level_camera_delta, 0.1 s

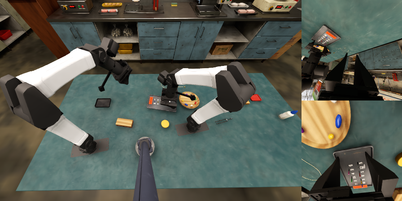R 159 608 364, -2 100 2, -16 1 -99, 74. L -150 467 426, 47 82 31, -54 0 84, 24. Camera 1451, 0 84 54, 100 0 0

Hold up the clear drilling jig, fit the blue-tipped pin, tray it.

R502473502501500501500 L500500500500500500500
